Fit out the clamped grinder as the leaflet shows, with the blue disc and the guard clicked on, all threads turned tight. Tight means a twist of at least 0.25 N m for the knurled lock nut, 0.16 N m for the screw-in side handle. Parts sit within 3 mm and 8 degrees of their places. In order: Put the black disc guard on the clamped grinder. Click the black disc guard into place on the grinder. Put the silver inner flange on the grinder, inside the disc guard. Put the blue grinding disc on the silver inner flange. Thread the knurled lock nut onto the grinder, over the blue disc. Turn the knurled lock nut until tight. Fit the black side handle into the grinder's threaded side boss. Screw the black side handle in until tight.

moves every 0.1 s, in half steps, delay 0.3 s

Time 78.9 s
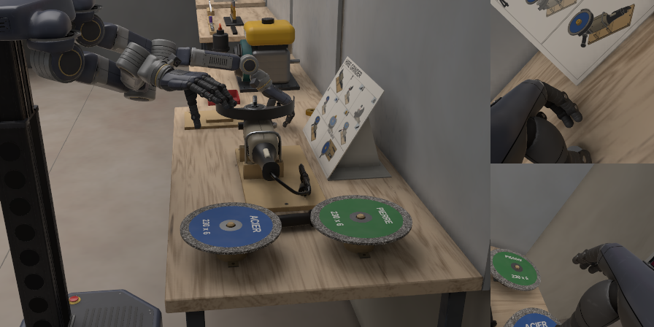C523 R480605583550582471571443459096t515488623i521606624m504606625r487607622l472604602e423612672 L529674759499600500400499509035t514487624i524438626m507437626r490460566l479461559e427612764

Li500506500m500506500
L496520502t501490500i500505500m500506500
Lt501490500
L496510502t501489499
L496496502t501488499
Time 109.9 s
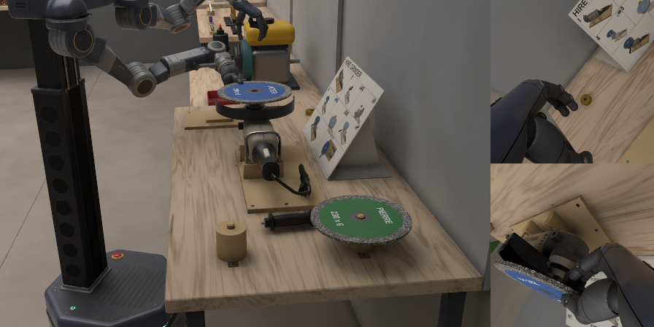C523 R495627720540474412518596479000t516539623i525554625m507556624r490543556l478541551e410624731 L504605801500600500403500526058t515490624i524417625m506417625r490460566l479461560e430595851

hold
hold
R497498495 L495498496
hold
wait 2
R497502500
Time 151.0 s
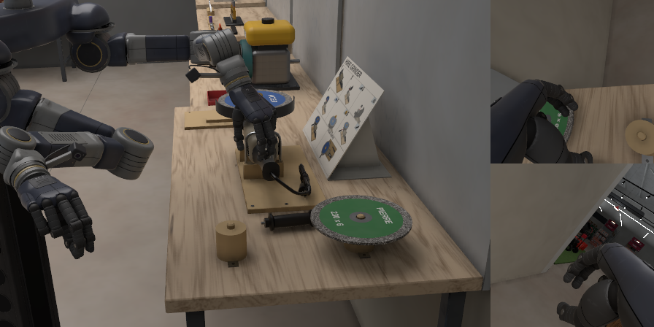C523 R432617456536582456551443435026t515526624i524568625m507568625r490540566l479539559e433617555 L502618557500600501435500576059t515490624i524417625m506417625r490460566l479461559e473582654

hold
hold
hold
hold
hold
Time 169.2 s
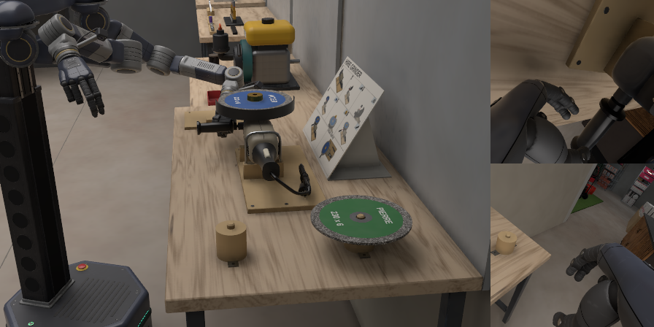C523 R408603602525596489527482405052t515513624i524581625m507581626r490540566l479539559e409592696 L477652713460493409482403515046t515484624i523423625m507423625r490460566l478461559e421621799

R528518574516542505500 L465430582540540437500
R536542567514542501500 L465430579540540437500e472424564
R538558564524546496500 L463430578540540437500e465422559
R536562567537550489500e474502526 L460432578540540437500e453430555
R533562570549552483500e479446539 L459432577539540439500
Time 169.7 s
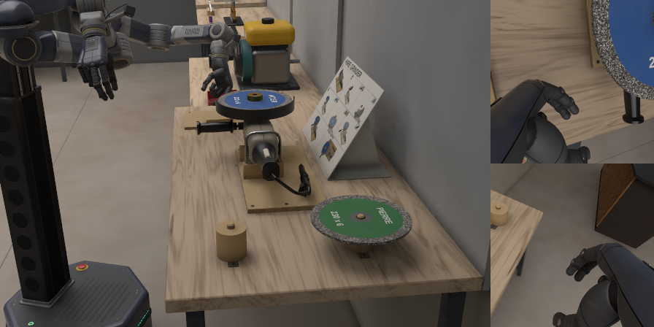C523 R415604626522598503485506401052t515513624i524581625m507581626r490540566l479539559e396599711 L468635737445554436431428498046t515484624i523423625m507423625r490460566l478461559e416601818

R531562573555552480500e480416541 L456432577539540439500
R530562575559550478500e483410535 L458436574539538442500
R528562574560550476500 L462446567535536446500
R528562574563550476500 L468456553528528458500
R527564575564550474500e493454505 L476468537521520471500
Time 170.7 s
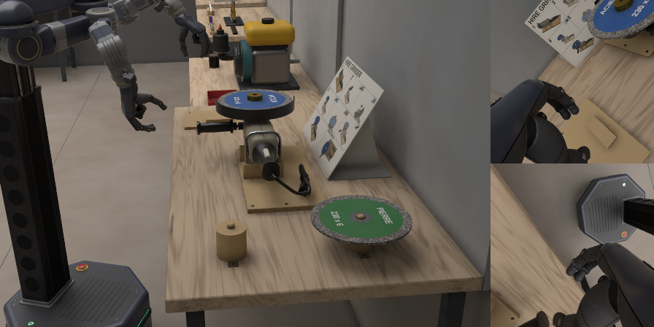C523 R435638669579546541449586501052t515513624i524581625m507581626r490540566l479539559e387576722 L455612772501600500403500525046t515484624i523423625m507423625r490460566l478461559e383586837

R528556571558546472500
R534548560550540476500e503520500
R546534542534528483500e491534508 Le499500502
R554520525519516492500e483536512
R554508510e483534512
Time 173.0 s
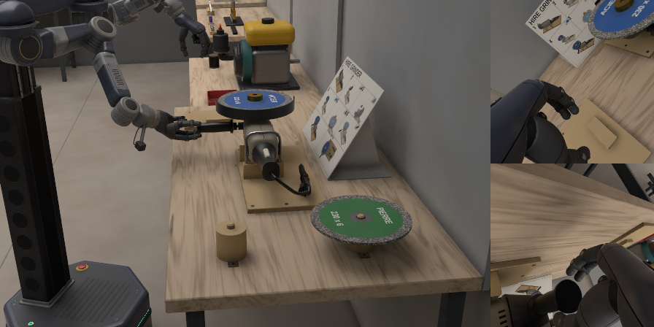C523 R460656694600500508494571570051t515513624i524579626m507579625r490540566l479539559e382588725 L455612771500600500403500525046t515484624i523423625m507423625r490460566l478461559e383585837

R497534513500498503500t501510500e479538504
R496524525t499514500e477524507
R495512535t497515500
R494498539t494514499
R496486537e469496516
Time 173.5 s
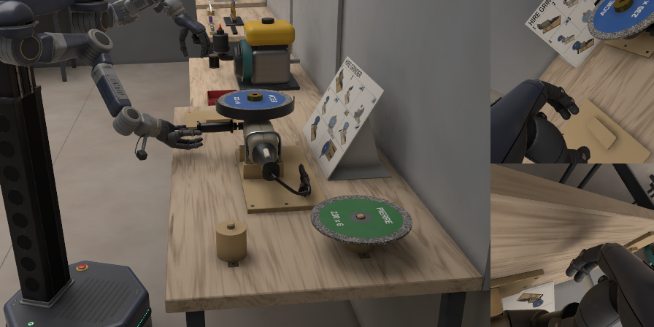C523 R460663694600501508494571570058t519506624i524579625m507579625r490540566l478539560e379596725 L455612771500600500403500525046t515484624i523423625m507423625r490460566l478461559e383585837

R498474529t489502500e462500518
R499466514t489496500e474492513
R501466498t491492501
R501470486t494489501
R503478474t498487501
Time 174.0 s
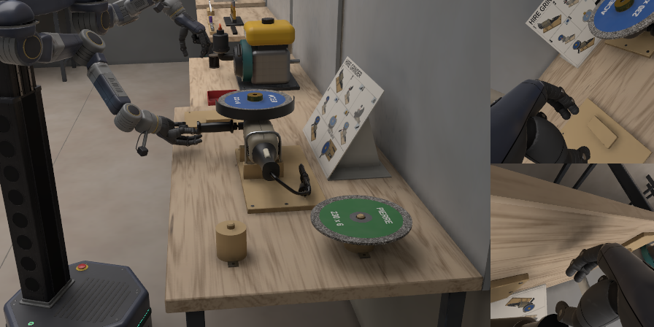C523 R459661703600501509493570571037t515527623i524579625m507579625r490540566l478539560e371596730 L454612772500600500403500525046t515484624i523423625m507423625r490460566l478461559e383585837

R503486467t501487501
R502498463t503489501
R502510463t506492501
R501522470t509497501
R499530479t511501501
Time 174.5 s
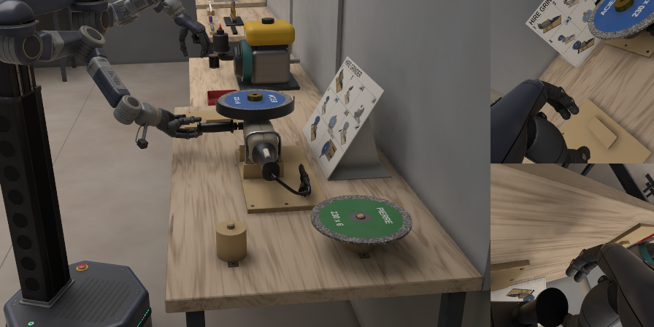C523 R460656699600500510493571570052t504512623i524579625m507579625r490540566l478539560e373595729 L454612771500600500403500525046t515484624i523423625m507423625r490460566l478461559e383585837

R497534495t513506501
R495532509t512511500
R494526521t507515500
R493516531t502516500
R493502535t499514500 L497498500
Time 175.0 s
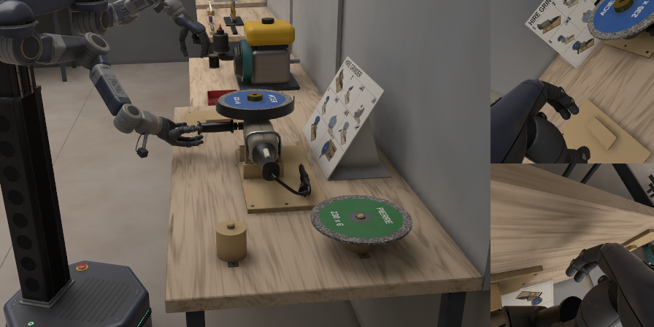C523 R461662694600500509494571570061t519503624i524579625m507579625r490540566l478539560e376599726 L455612771500600500403500525046t515484624i523423625m507423625r490460566l478461559e383585837

R493488535t496510500
R496476527t493504500
R499470517t491498500
R502466501t489492501
R503466487t488488502
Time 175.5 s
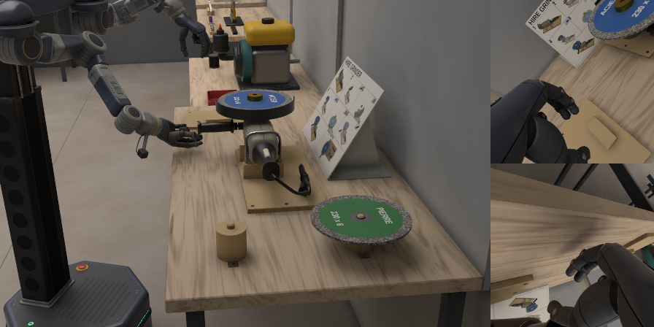C523 R460663701600501509493570571040t528524623i524579625m507579625r490540566l478539560e373598728 L455612771500600500403500525046t515484624i523423625m507423625r490460566l478461559e383585837

R504474473t488483502
R506484461t492480502
R505498458t498482501
R503510461t502487500
R500522472t506494500
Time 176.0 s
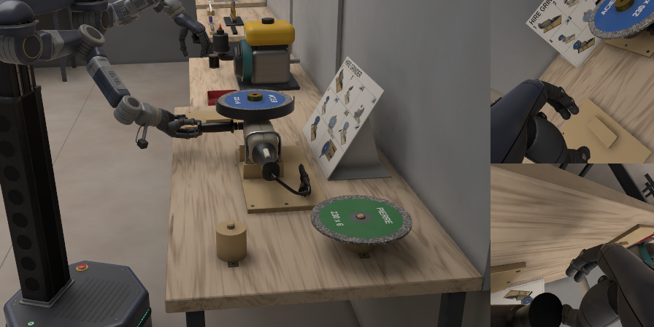C523 R460656701600500510493571571045t506519623i524579625m507579625r490540566l478539560e373593729 L455612772500600500403500525046t515484624i523423625m507423625r490460566l478461559e383585837

R497528482t508500501
R497532495t510504501
R495532509t511508501
R494528521t508513501
R493516531t503516500
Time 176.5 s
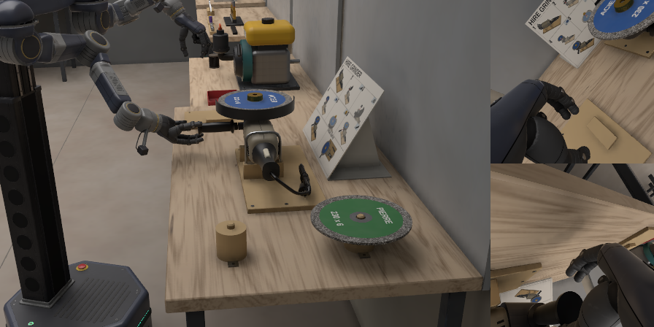C523 R461660694600500509494571570063t510500624i524579625m507579625r490540566l478539560e376598726 L455612771500600500403500525046t515484624i523423625m507423625r490460566l478461559e383585837

R494502536t498517500
R494490539t493515500
R497476533t490509500
R498466519t487501500
R502464501t489494501
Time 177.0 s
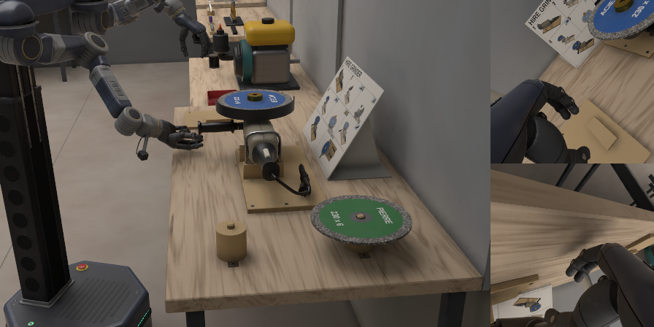C523 R460664700600501509493570571044t528520624i524579625m507579625r490540566l478539560e373598728 L455612771500600500403500525046t515484624i523423625m507423625r490460566l478461559e383585837

R504468485t490489501
R504476473t493486501
R503486464t497484501
R503498461t501486501e515514491
R500506462t504489501
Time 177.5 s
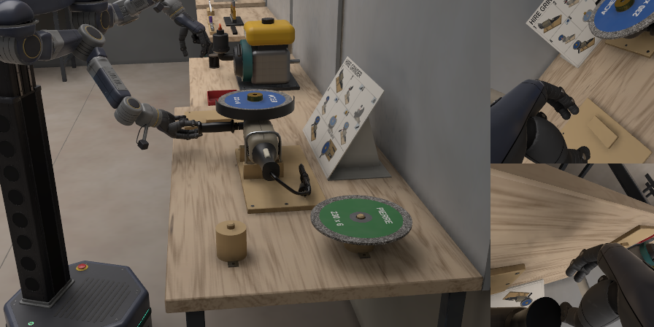C523 R460657703600500510493570571038t511526623i524579625m507579625r490540566l478539560e372593730 L455612772500600500403500525046t515484624i523423625m507423625r490460566l478461559e383585837

R496500463t507494501
R492488468t510500501
R492488481t510502501
Rt505505500
Rt501506500
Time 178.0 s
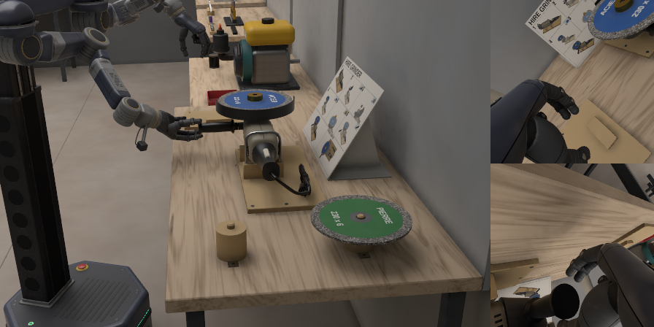C523 R460655693600501509493571570056t511508624i524579625m507579625r490540566l478539560e376595727 L455612771500600500403500525046t515484624i523423625m507423625r490460566l478461559e384585837

hold
R500500500
R503506505
R507514511501502498500
R504524508
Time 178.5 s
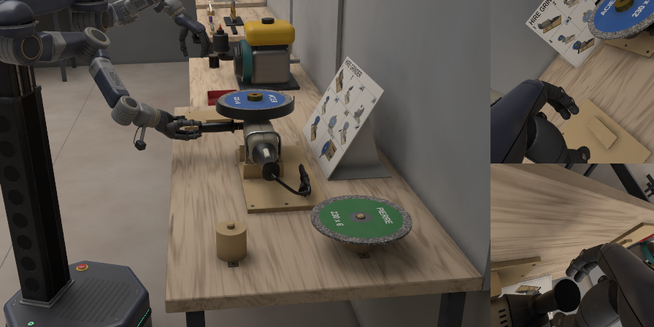C523 R460654693600501509493571570050t515514624i524579625m507579625r490540566l478539560e377595727 L455612771500600500403500525046t515484624i523423625m507423625r490460566l478461559e383585837

R500530503
R498532503t502507500
R497532510t502511500
R497526520t500514500
R495516529t498515500
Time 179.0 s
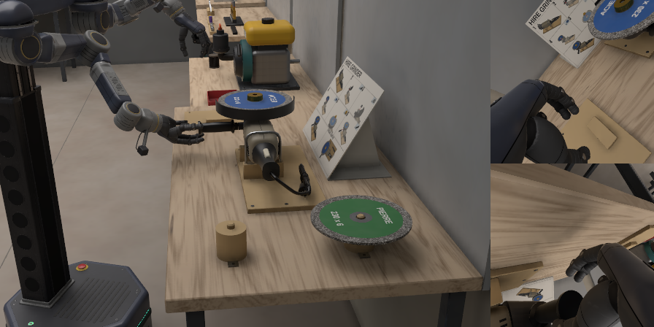C523 R461660694600500508495570571059t515505624i524579625m507579625r490540566l478539560e377598726 L455612771500600500403500525046t515484624i523423625m507423625r490460566l478461559e383585837

R494504533t495514499
R495492535498498499500t492510499
R496480530t490504499
R498474522t489497500
R500470510t491492501
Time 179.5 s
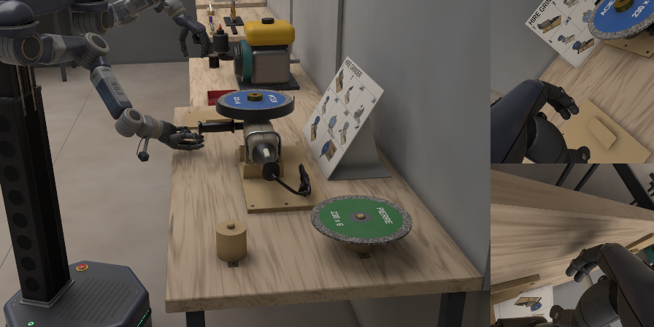C523 R461665700600501508494570571040t521524624i524579625m507579625r490540566l478539560e374598727 L455612771500600500403500525046t515484624i523423625m507423625r490460566l478461559e383585837

R501470498t494489501
R501472486t497488501
R502476478t500487501
R501486470t502487501
R502492466t504489501
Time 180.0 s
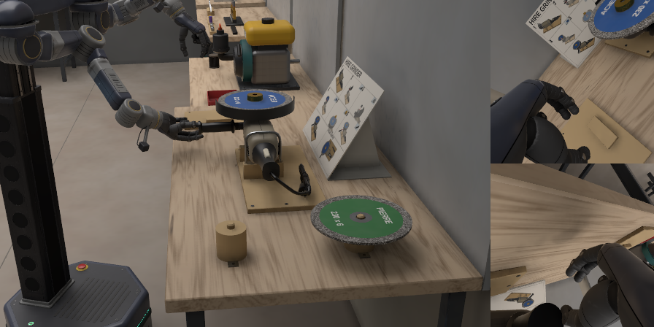C523 R461658703600500509494571571042t508522623i524579625m507579625r490540566l478539560e372593730 L455612772500600500403500525046t515484624i523423625m507423625r490460566l478461559e383585837

R502488463t507493501
R499482466t509497500
R495490471t509500500
R492502481t504504500
R493506489t501505500
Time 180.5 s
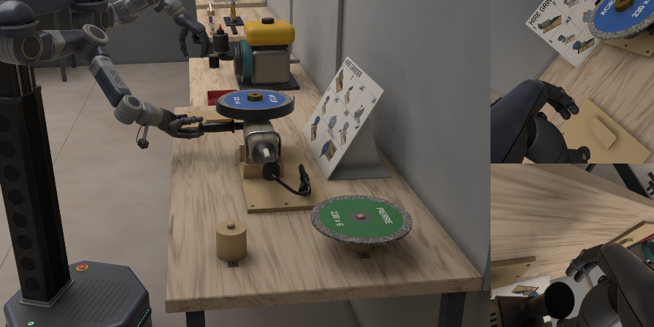C523 R461654695600500508494571570055t512509624i524579625m507579625r490540566l478539560e376592728 L455612771500600500403500525046t515484624i523423625m507423625r490460566l478461559e384585837

Rt499505500
hold
hold
R497500498476500498500
R497500498453500495500
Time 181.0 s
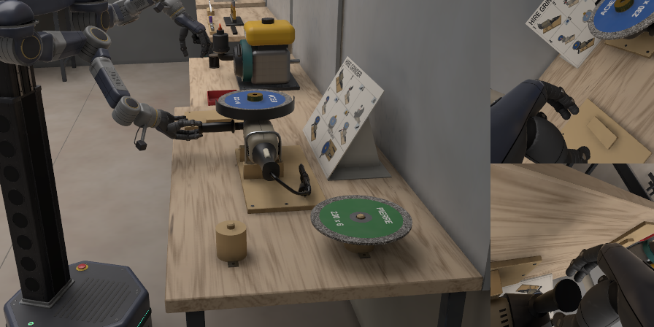C523 R461654693600500508494571570051t516513624i524579625m507579625r490540566l478539560e377594727 L455612771500600500403500525046t515484624i523423625m507423625r490460566l478461559e383585837

R496498499443500495500e434508524
R496498499447500496500t500504500i500496500m500495500
R498498499467500497500t500512500i500488500m500488500
Rt500508500i500492500m500492500
R498500499t500506499i499499500m500499499r500500499l501500499
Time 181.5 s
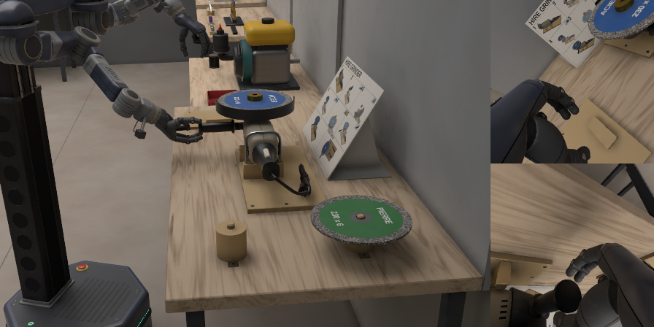C523 R461654693600500509496592539048t515515624i524578625m507578625r490540566l478539560e365595732 L455612771500600500403500525046t515484624i523423625m507423625r490460566l478461559e383585837

Rt501516496i499497498m499497497r500500497l501500497
Rt502527493i499491497m499492496
Ri499490498m499491497r500500497l501500497
Rt502528492i499487497m500487496r500500497l501500497
R497502500507500501500r500500497
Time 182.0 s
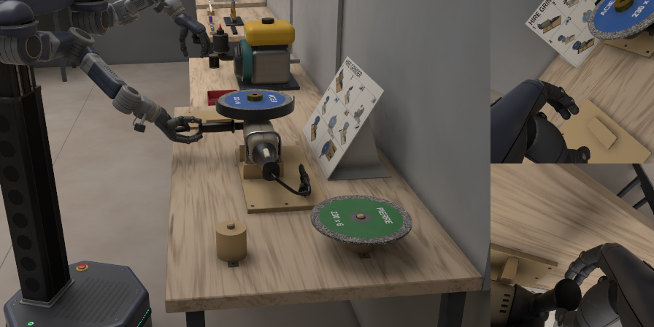C523 R461654692600500508497594534037t515520624i523573625m506572624r490540564l479539558e363595732 L455612771500600500403500525046t515484624i523423625m507423625r490460566l478461559e383585837

R497502500545500505500r500500497l500500498
R497500500583498508500m500488497r500500497l500500498
R498500499601498509500i498488498l500501498
R498498499598498509500
R498496499563498504500t504528492r500501498l500501499
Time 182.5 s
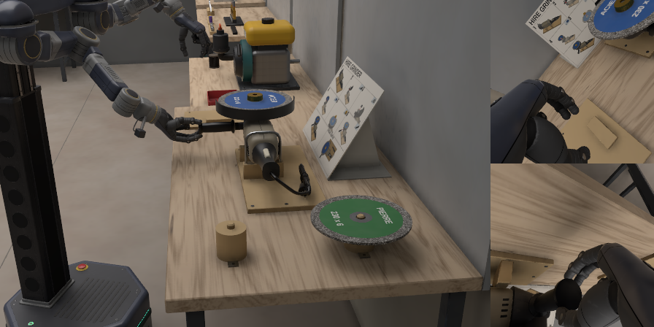C523 R461654692600500508496584554035t515520624i524571625m506571624r490540560l479539554e368595731 L455612771500600500403500525046t515484624i523423625m507423625r490460566l478461559e383585837

hold
R497496500506500499500
Rm499487495r499501499l500501499
R498498499506500499500
R498498499527500501500e509518489
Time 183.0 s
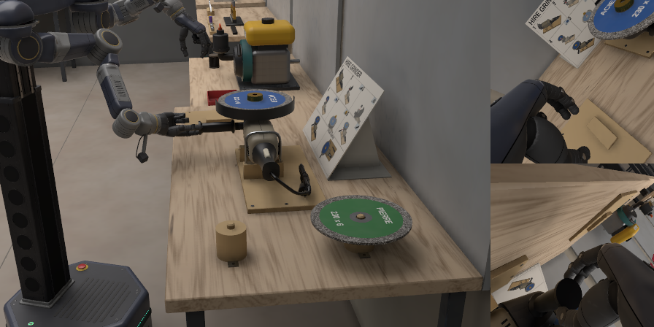C523 R461654693600500509492543590036t515521624i524572625m507572625r491541557l479540552e387595720 L455612771500600500403500525046t515484624i523423625m507423625r490460566l478461559e383585837

R498498499547500505500m500487496r500502499e508542481
R498498499536500503500
hold
hold
R498498499527500501500e497528490
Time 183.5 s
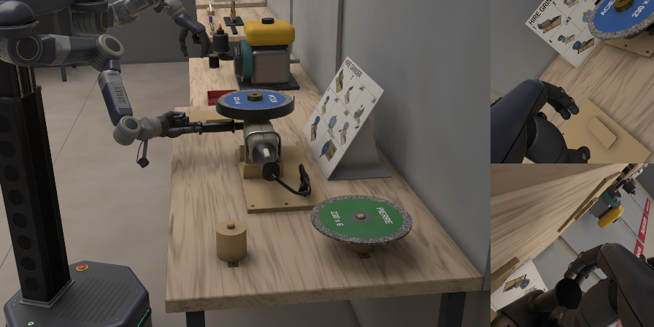C523 R461654693600501509491520598035t516521624i524572625m506572625r490543556l478541551e389600717 L455612771500600500403500525046t515484624i523423625m507423625r490460566l478461559e383585837

R497498498550500504500e495548483
R497498498536500503500
R497498498513500500500
hold
hold
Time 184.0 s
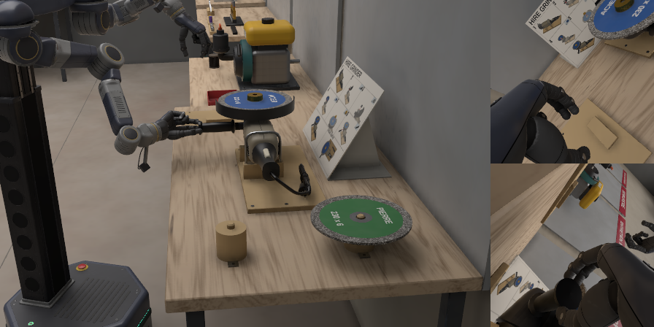C523 R461654693600501509491496599035t514521624i524572625m506572625r490543556l478541551e389606715 L455612771500600500403500525046t515484624i523423625m507423625r490460566l478461559e383585837

R498498499527500501500e495522493
R498498499550500504500e489538488
R497496498539500503500
R497496498t507527492i497487496
hold
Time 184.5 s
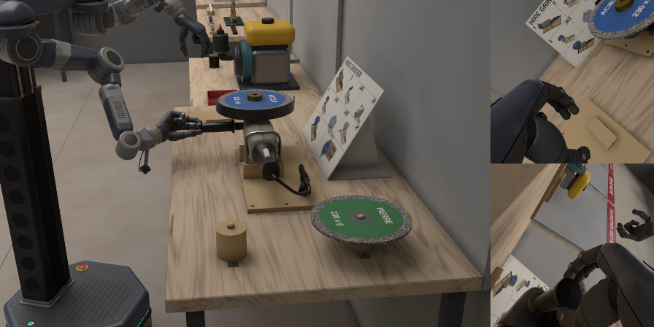C523 R461655693600501509491477597035t513521624i525571625m507572625r490543556l478541551e388610713 L455612771500600500403500525046t515484624i523423625m507423625r490460566l478461559e383585837

hold
R498496496529500502500e491520495
R498498496550500504500e485532493
R497498498539500503500t507527492
hold
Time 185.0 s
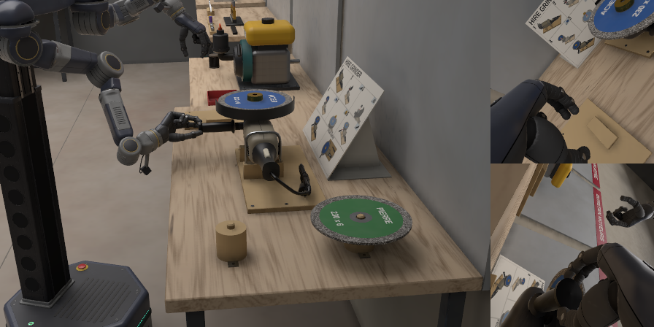C523 R461654693600501510491464593035t513521624i525572625m507572625r490543556l478541551e387613713 L455612771500600500403500525046t515484624i523423625m507423625r490460566l478461559e383585837

Rt511527492
hold
Rt509521495i497490498m499489497e496502502
Rt503507499i499497499m500496499
Rt499499500i500501500m500501500e490506503
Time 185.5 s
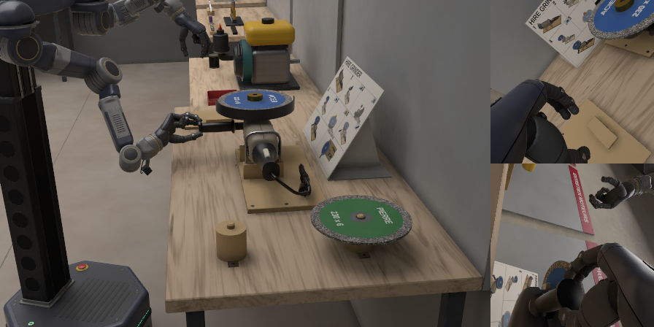C523 R461655693600500510492449586035t511521624i525571625m507573625r490543556l478541551e386615712 L455612771500600500403500525046t515484624i523423625m507423625r490460566l478461559e383585837

Rt499498500i500502500m500502500
Rt499497500i500502500m500503500
Rt499497500i500503500m500504500
Rt502491500i499510500m499509500r500498504l500500503
Rt503492500m499507500r500499504l500499503
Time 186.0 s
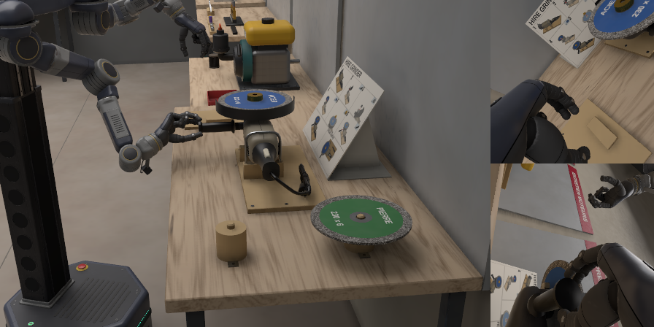C523 R461654693600500509492449585041t511519624i525575625m508576626r490543556l478541551e384617712 L455612771500600500403500525046t515484624i523423625m507423625r490460566l478461559e383585837

Ri499505500r500498507l501498506
Rt502498500
Rr500500504l500500503
Rr500500502l500500502
R496498499r500500502
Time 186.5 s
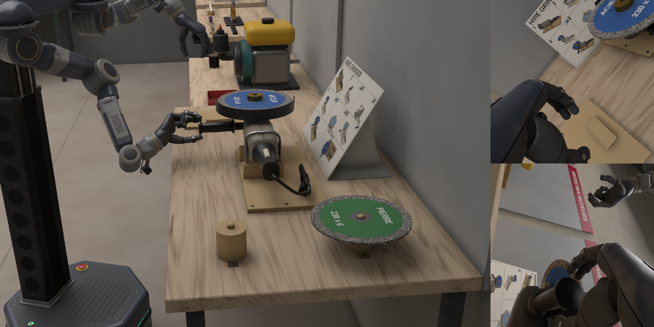C523 R461654693600500509492448585058t514510624i524584625m507584626r490540563l479539557e384617712 L455612771500600500403500525046t515484624i523423625m507423625r490460566l478461559e383585837

R487500497e488506506
R473500496r500500501l500500501e477512510
R455500495e459520516
R445498495e447524519
R453498495e453522514
R467500497e468514508
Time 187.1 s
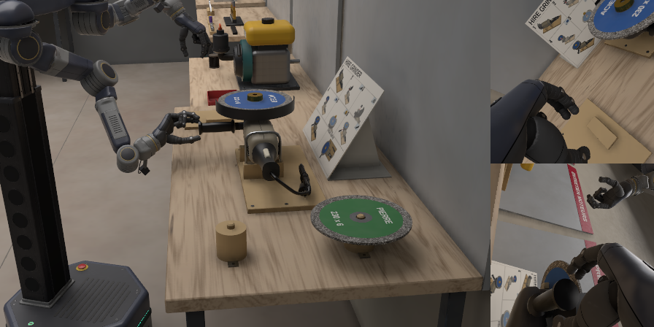C523 R458654692600500509492449585059t514510624i524583625m507584626r490540565l478539559e382618713 L455612771500600500403500525046t515484624i523423625m507423625r490460566l478461559e383585837

R483500496e485506503
hold
hold
hold
hold
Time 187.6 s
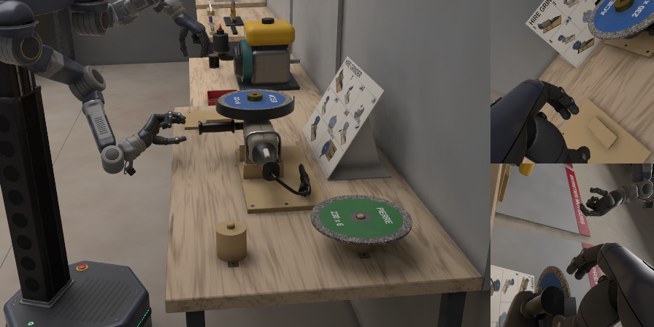C523 R448654692600500510492448585059t514510624i524583625m507584626r490541566l478539559e372623716 L455612771500600500403500525046t515484624i523423625m507423625r490460566l478461559e383585837

hold
hold
hold
hold
hold
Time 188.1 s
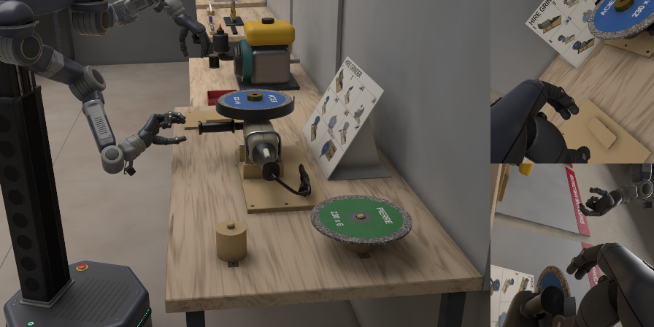C523 R448654692600500510492449585059t514510624i524583625m507584626r490541566l478539559e372623716 L455612771500600500403500525046t515484624i523423625m507423625r490460566l478461559e383585837

hold
hold
hold
hold
hold
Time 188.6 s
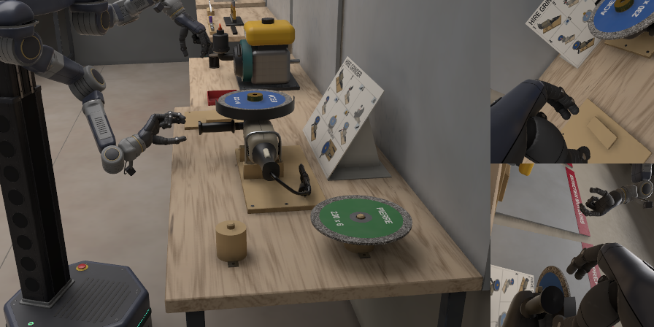C523 R448654692600500510492449585059t514510624i524583625m507584626r490541566l478539559e372623716 L455612771500600500403500525046t515484624i523423625m507423625r490460566l478461559e383585837

done
